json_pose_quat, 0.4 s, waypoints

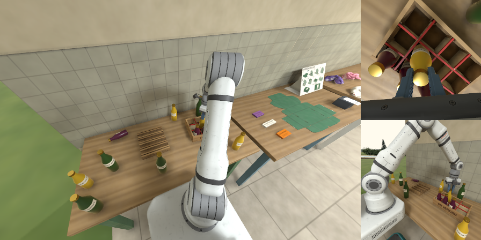R 521 -283 165, 0 0 -100, 61 -80 0, 24. Base. Camera -1 119 770, 65 -27 -71, -39 -92 0
{"arm": {"position": [0.521, -0.283, 0.165], "rotation": [0.000, 0.948, 0.320, 0.001], "gripper": 0.024}, "base": [0.000, 0.000, 0.000]}

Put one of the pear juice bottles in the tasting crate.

{"arm": {"position": [0.521, -0.283, 0.164], "gripper": 0.046}}
